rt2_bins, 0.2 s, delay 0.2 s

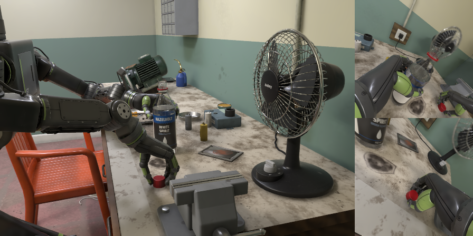R 465 -332 19, 1 0 -100, 99 16 1, 26, tips 15 26 124, 21 68 126, 4 68 125, -12 62 122, -28 65 109. L 518 -102 137, 18 -92 -34, -98 -16 -11, 72, tips 15 -6 124, 21 -94 126, 4 -92 125, -12 -89 121, -27 -90 109. Camera 368 -1096 409, 19 94 -28, 98 -21 -3

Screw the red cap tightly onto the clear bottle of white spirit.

0 128 128 158 127 128 130 224 128 128 128 128 128 128 128 128 128 128 128 128 128 128 128 128 128 128 128 128 128 120 128 120 127 128 132 128 128 131 128 128 128 128 128 128 128
